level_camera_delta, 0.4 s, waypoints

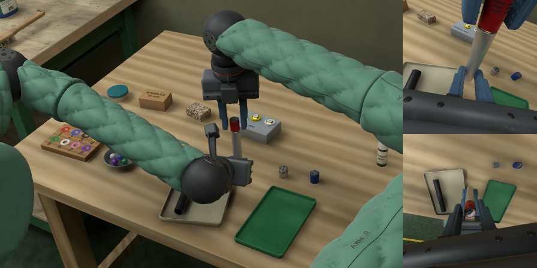R -7 712 985, 0 100 0, 99 -1 -10, 28. L -9 812 976, 29 50 81, 94 0 -34, 19. Camera 900, -6 60 80, 99 11 0

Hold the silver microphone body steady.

R500500500500498501488 L500500500500500500481
